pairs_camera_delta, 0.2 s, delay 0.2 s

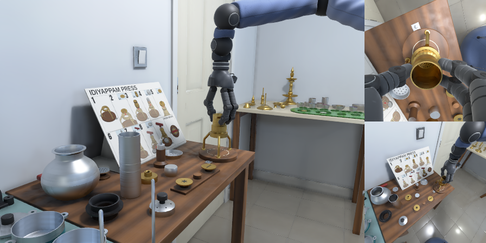R 138 -14 1042, -1 98 21, 57 18 -80, 39, tips 0 -31 176, 15 31 178, -15 30 178. Base. Camera 355, 1 -98 -21

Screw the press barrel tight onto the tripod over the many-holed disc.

position x=+2 y=+0 z=+0 rotation rx=-0.6 ry=+42.6 rz=+9.0 grip=-15 thumb thumb_x=+0 thumb_y=+25 thumb_z=-9 index index_x=+0 index_y=-21 index_z=-6 middle middle_x=+0 middle_y=-19 middle_z=-6 | base forward=+0 left=+0 turn_left=+0.0
